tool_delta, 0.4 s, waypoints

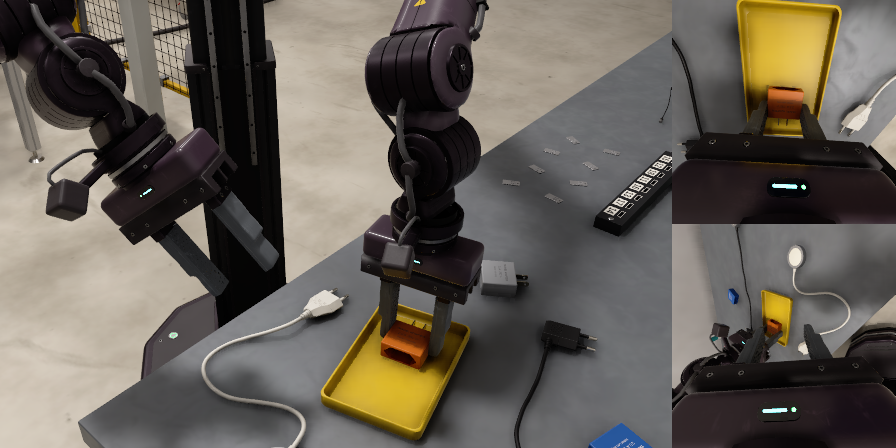R -88 388 498, 59 79 -16, -76 62 20, 56. L 82 510 542, -4 100 -7, -88 0 47, 44. Camera 531, 0 56 83, 100 0 0

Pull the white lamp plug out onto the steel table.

R501500499500500501500 L500500500500500500512
